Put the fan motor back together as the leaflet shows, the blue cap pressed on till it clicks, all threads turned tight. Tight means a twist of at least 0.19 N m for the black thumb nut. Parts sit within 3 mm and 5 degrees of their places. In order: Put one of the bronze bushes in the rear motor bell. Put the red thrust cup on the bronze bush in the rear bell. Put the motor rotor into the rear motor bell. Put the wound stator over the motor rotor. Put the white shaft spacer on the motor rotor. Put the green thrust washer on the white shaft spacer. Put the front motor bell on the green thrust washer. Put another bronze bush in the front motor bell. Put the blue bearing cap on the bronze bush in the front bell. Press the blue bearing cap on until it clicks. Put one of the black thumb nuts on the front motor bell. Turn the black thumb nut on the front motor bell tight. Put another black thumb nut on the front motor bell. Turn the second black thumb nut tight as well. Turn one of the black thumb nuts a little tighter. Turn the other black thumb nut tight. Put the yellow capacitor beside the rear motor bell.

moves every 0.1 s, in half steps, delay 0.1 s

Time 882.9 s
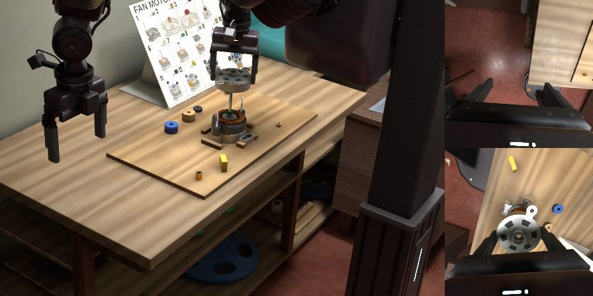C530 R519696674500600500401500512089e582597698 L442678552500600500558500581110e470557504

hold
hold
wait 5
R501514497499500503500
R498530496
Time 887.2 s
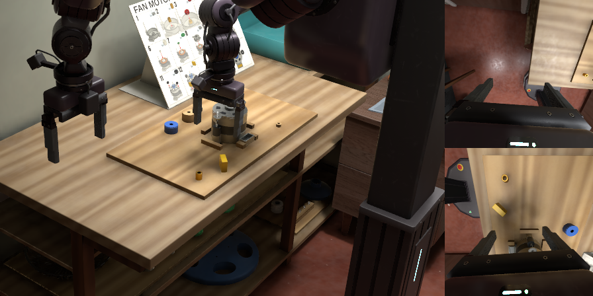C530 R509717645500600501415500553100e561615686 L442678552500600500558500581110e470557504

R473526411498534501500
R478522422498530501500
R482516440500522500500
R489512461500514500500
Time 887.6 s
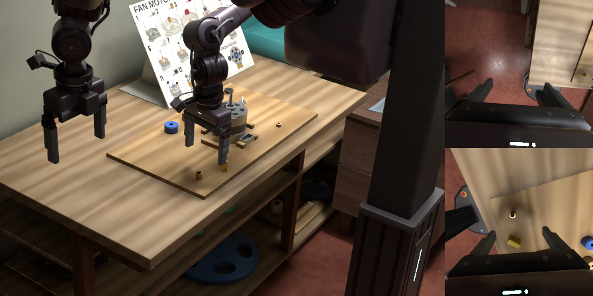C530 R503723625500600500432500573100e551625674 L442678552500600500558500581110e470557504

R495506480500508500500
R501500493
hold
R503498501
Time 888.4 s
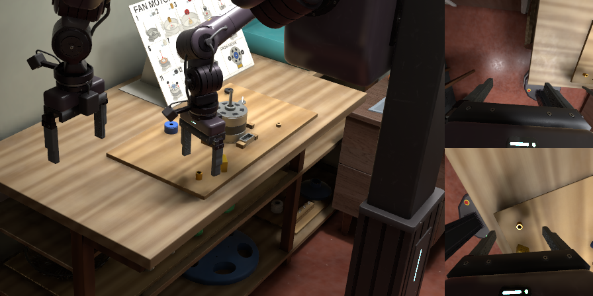C530 R501725619501600500437500578100e548627669 L442678552500600500558500581110e470557504

R500532504500500500460
R501522502500500500460
R504512498500500500460
R502502499500500500463
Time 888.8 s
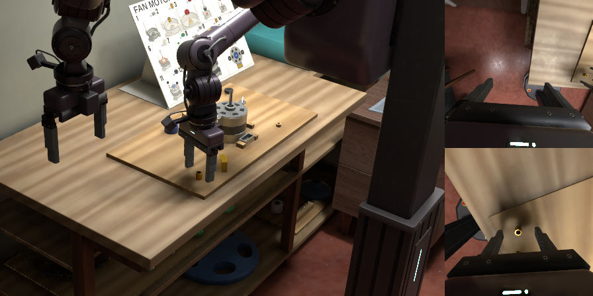C530 R500732620500600500437500578067e548630667 L442678552500600500558500581110e470557504

hold
R503498501
hold
hold
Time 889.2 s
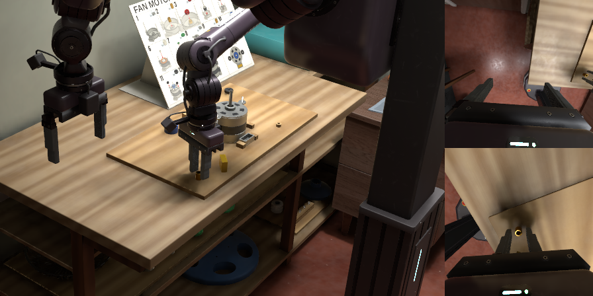C530 R500732620501600500437500578030e548630667 L442678552500600500558500581110e470557504

R503498501500500500482
hold
hold
hold
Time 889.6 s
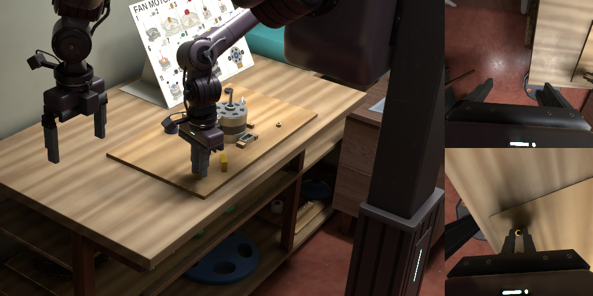C530 R500732620501600500437501578015e548630667 L442678552500600500558500581110e470557504

R503492501e495490502
R504478505
R508460518
R516444535
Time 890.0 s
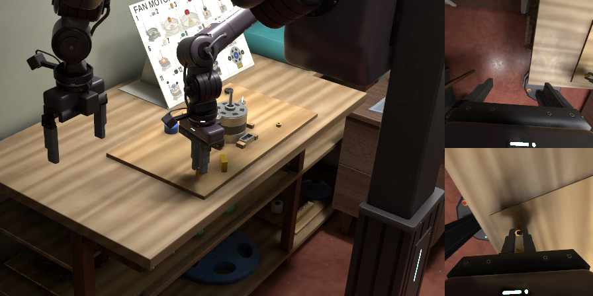C530 R501729621501600500437500578015e548628668 L442678552500600500558500581110e470557504

R522438554
R527442571
R530446583500500500500
R532448586
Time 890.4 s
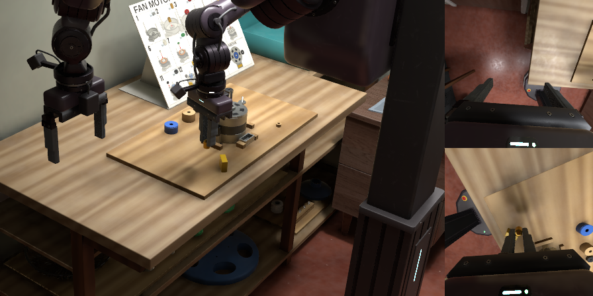C530 R505716634500600500437500578015e554621679 L442678552500600500558500581110e470557504

R532450586e556456552
R534452586e549442546
R532452586e548440540
R532452586e557450534
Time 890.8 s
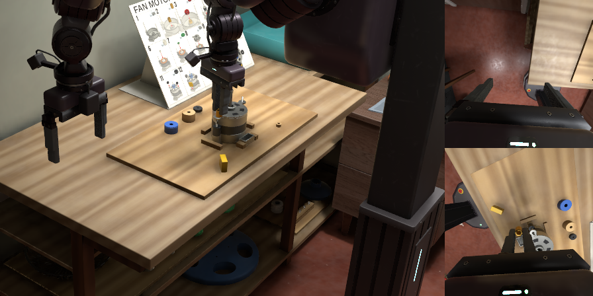C530 R512705653500600500437500578015e567611691 L442678552500600500558500581110e470557504

R531458580
R528470573
R523484557
R516494537
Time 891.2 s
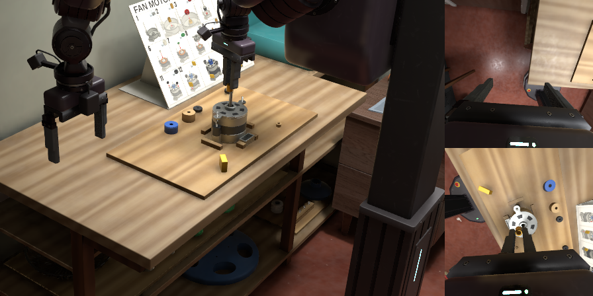C530 R518697670500600500437500578015e580602697 L442678552500600500558500581110e470557504

R508500518
R502500505
hold
hold
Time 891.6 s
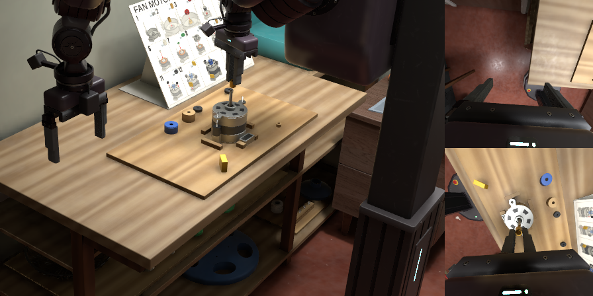C530 R519697674500600500437500578015e584601698 L442678552500600500558500581110e470557504

hold
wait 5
R500502500
R498508501
R500510500
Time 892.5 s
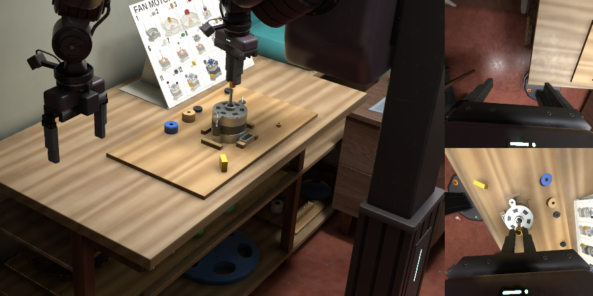C530 R519697674500600500437500578015e583602698 L442678552500600500558500581110e470557504

R502510499
R502512499
R502518499
R504530498
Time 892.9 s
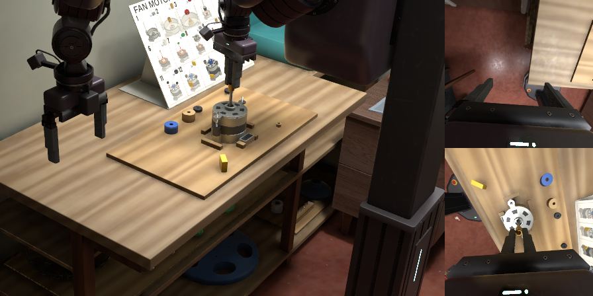C530 R519699674500600500437500578015e583603698 L442678552500600500558500581110e470557504

R504540498
R502542499
R502540499
R504530498
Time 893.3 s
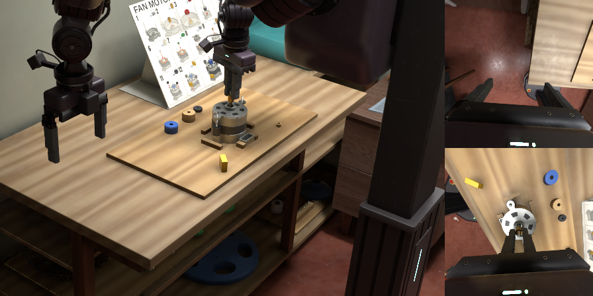C530 R519708674500600500437500578015e581607697 L442678552500600500558500581110e470557504

R502516499
R503506501
hold
hold
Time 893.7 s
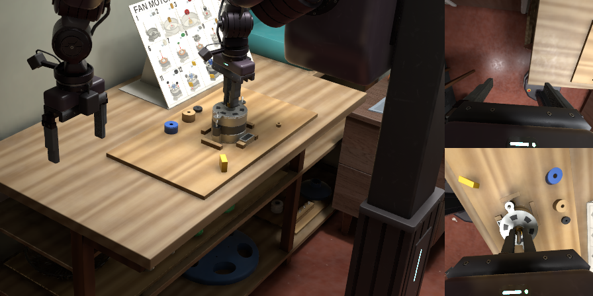C530 R519713674500600500437500578015e580609696 L442678552500600500558500581110e470557504

hold
R503500501500500500535
hold
hold
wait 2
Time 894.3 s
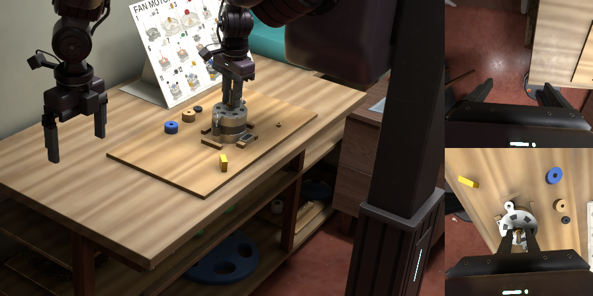C530 R519713674500600500437500578033e581609696 L442678552500600500558500581110e470557504

hold
R499492498
R495480498e489490500
R480474500e478484499
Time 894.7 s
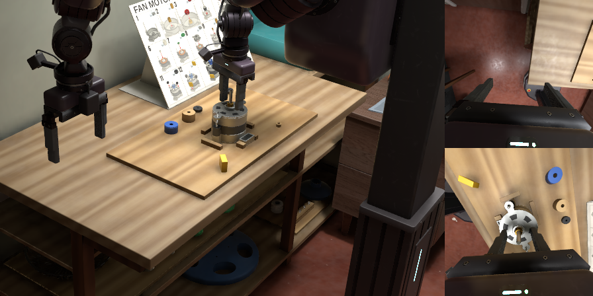C530 R519712674500600500437500578050e580609696 L442678552500600500558500581110e470557504

R461478502
R438494504
R418518504
R409534503
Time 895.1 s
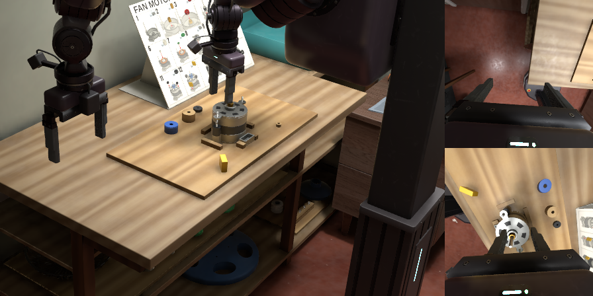C530 R510709675500600500437500578050e573607694 L443678552500600500558500581110e470557504

R410540505
R421542505
R435542503
R453536503
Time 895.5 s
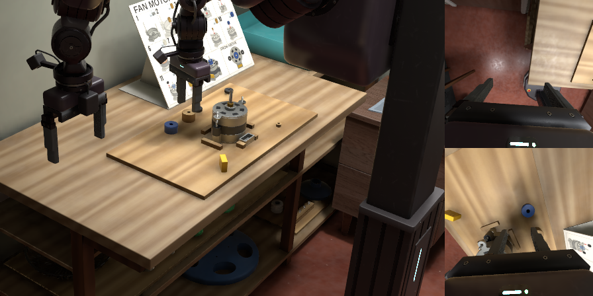C530 R490717676501600499437501578050e554613683 L442678552500600500558500581110e470557504

R473526503
R490516502
hold
R503500501
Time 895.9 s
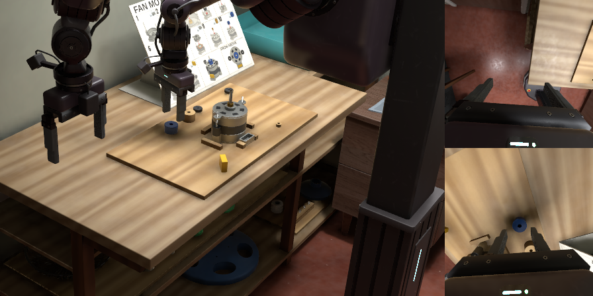C530 R482724676501600500437501578050e546617674 L442678552500600500558500581110e470557504

hold
hold
R500520500
R497540499
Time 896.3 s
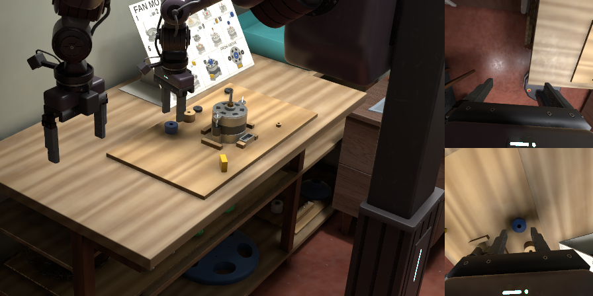C530 R482724676500600500437500578050e546617674 L442678552500600500558500581110e470557504

R500540500
R502526499
R504514500
hold
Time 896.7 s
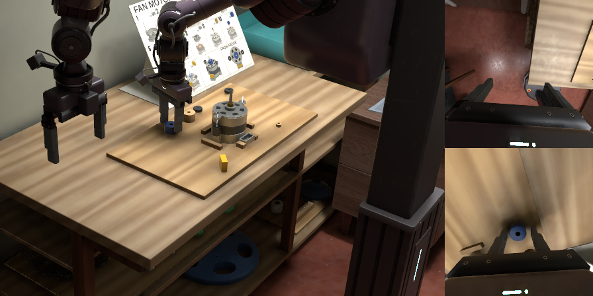C530 R481732676501600500437501578050e543622667 L442678552500600500558500581110e470557504

hold
hold
hold
hold
R505496498
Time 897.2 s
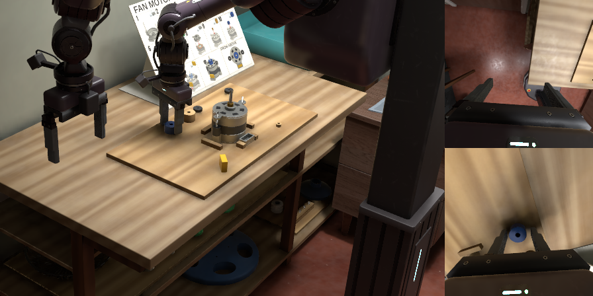C530 R481733676500600500437500578050e543622667 L442678552500600500558500581110e470557504

hold
R506496499
hold
hold
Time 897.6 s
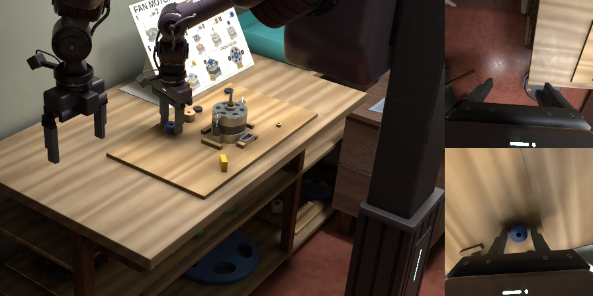C530 R481733676500600500437500578050e543622667 L442678552500600500558500581110e470557504

R504498500500500500460
R504498500500500500460
R504498500500500500460
hold
hold
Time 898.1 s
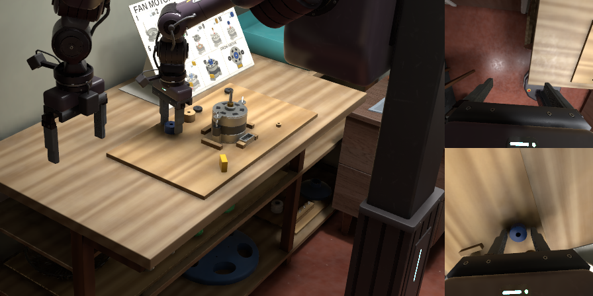C530 R481733676501600500437500578050e543622667 L442678552500600500558500581110e470557504

R504498498500500500460
R504498498500500500490
R505498498501500502490
R506496499501500502490
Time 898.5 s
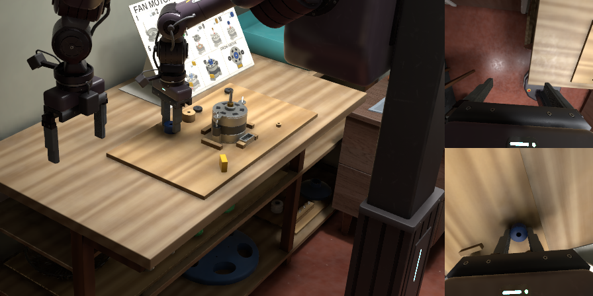C530 R481733676501600500437500578035e542622667 L442678552500600500558500581110e470557504

R511484500
R517470499
R530452500
R547436497e544460564
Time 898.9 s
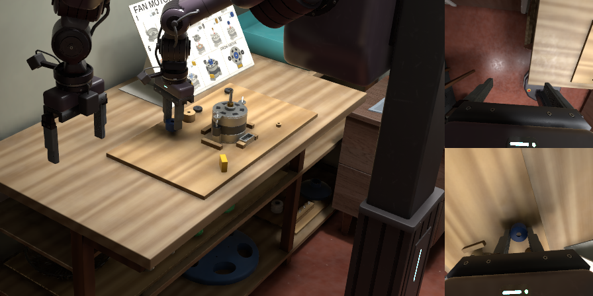C530 R482730676500600501437499578035e546620672 L442678552500600500558500581110e470557504

R560428497
R572426494
R574426493
R575426495
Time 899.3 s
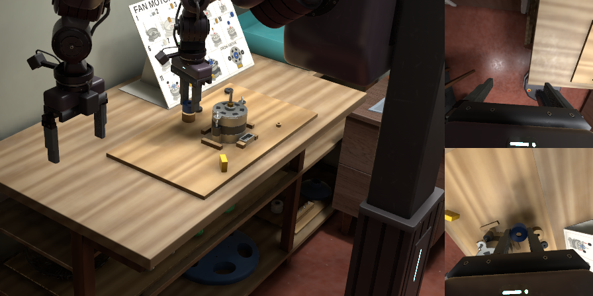C530 R492717675500600501437499578035e560611687 L442678552500600500558500581110e470557504

R575428495
R573434496
R566454495
R555476495
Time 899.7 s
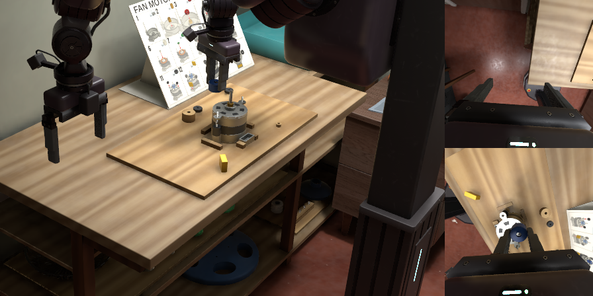C530 R510699674499600501437499578035e576604696 L442678552500600500558500581110e470557504

R536496497e522494505
R521508497e507498501
R510508498
hold
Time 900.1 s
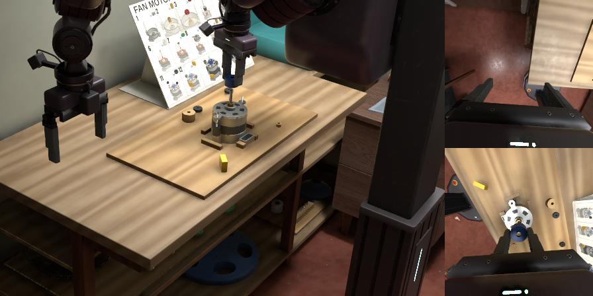C530 R519697674500600500437500578035e583602698 L443678552500600500558500581110e470557504

R502500499
hold
hold
hold
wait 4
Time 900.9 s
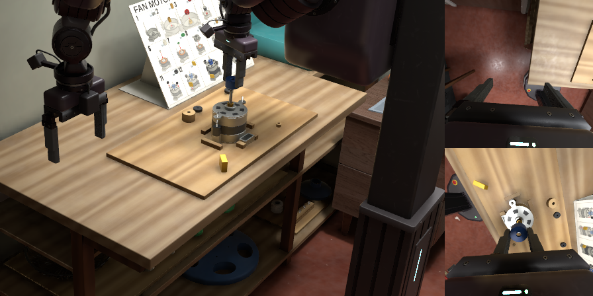C530 R519697674500600500437500578035e583602698 L442678552500600500558500581110e470557504

hold
R501500502
hold
R502500499
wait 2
R502502499
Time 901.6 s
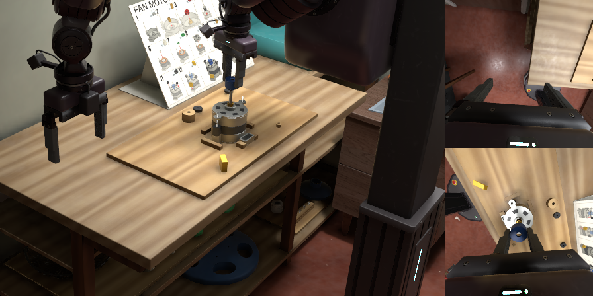C530 R519698674500600500437500578035e583602698 L442678552500600500558500581110e470557504

R502508499
R503510501
R503510501
R502512499
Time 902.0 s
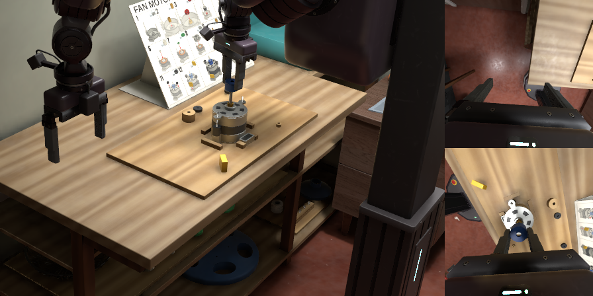C530 R519699674500600500437500578035e583603698 L442678552500600500558500581110e470557504

R502516499
R502528499
R502538499
R504540498
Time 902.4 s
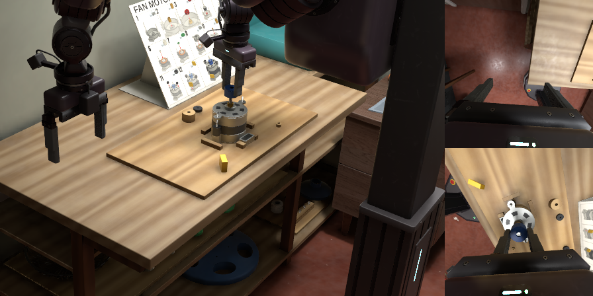C530 R519705674500600500437500578035e582605697 L442678552500600500558500581110e470557504

R503536501
R502526499
R502516499
R504514500
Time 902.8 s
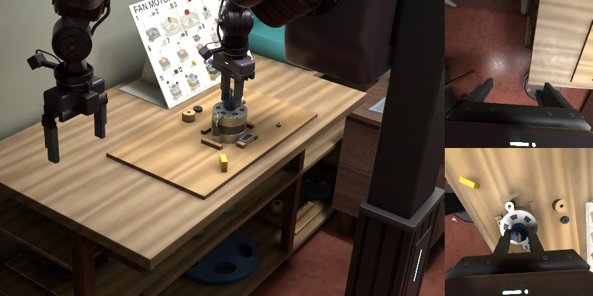C530 R519712674500600500437500578035e581609696 L442678552500600500558500581110e470557504

R503514501
R503516501
R503524501
R504524500
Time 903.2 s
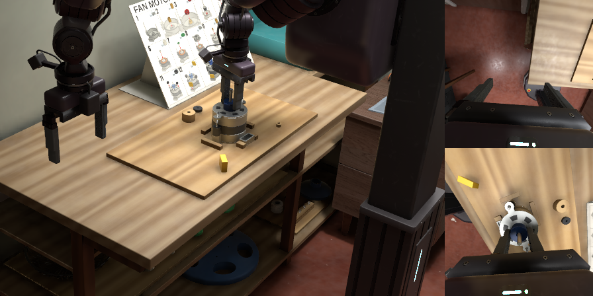C530 R519713674500600500437499578035e580609696 L443678552500600500558500581110e470557504

R504516500
R504498500
R504484500e497488503
R504482500
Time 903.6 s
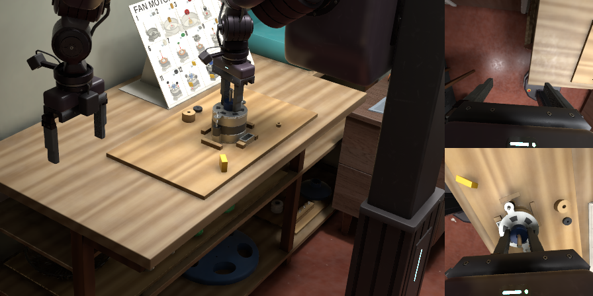C530 R519714674500600500437500578035e580610696 L442678552500600500558500581110e470557504

hold
hold
hold
hold
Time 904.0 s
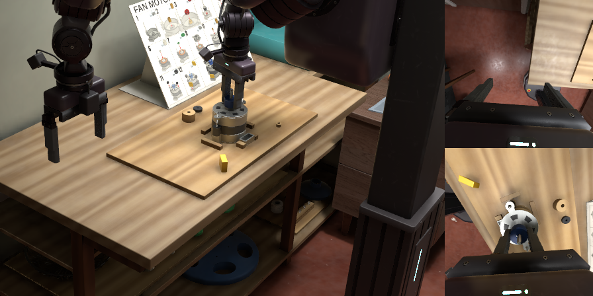C530 R519712674500600500437500578035e581608696 L442678552500600500558500581110e470557504

hold
hold
R502498499
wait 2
R502502499
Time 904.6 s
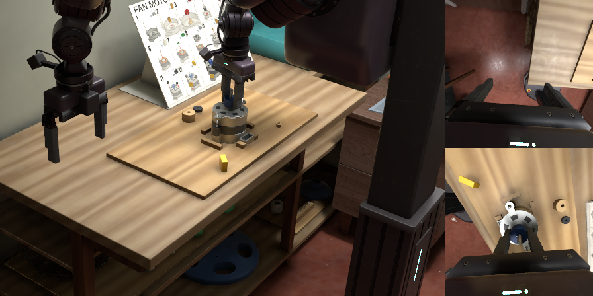C530 R519712674500600500437500578035e580608696 L442678552500600500558500581110e470557504

R502504499
R503508501
R503510501
R502508499
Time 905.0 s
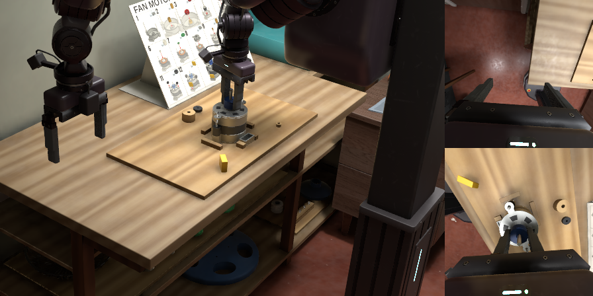C530 R519713674500600500437500578035e580609696 L442678552500600500558500581110e470557504

R502504499
hold
hold
R504500500500500500511
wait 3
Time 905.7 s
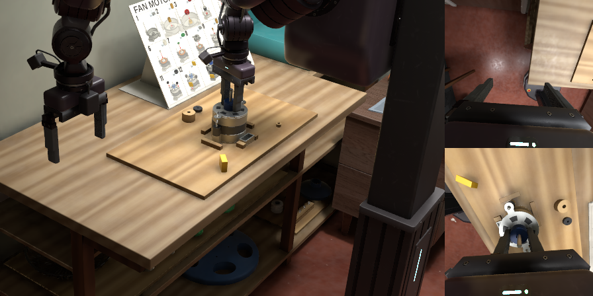C530 R519715674500600500437500578035e580609696 L442678552500600500558500581110e470557504

R502500499
hold
R502496499
R502488499
R503478501
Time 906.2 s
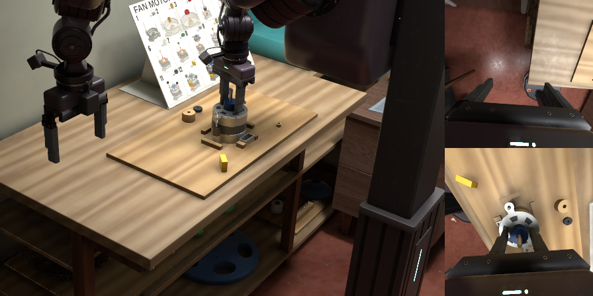C530 R519715674500600500437500578046e580609696 L442678552500600500558500581110e470557504

R503472501
R502474499
R502480499
R502488499
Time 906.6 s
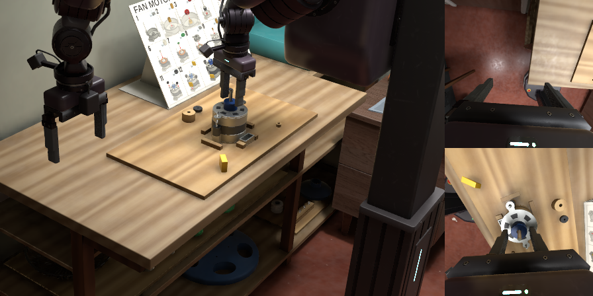C530 R519709674500600500437500578046e581607697 L442678552500600500558500581110e470557504

hold
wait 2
R502500499500500500467
hold
hold
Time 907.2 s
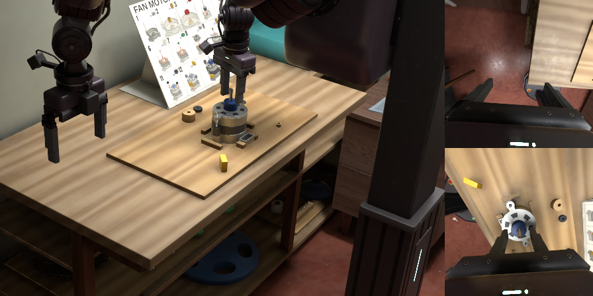C530 R519708674500600500437500578046e581607697 L442678552500600500558500581110e470557504

hold
hold
hold
R502502499
